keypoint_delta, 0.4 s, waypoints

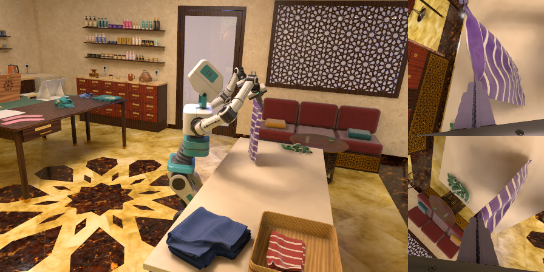R 414 388 2013, 40 71 58, -87 50 -1, 2. L 401 382 2283, 42 71 -57, -87 50 -1, 2. Base. Camera 857, 1 30 95, 100 -5 0

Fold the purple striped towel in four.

R468484492503497503495501503 L472487496494502497502498497 B500500500
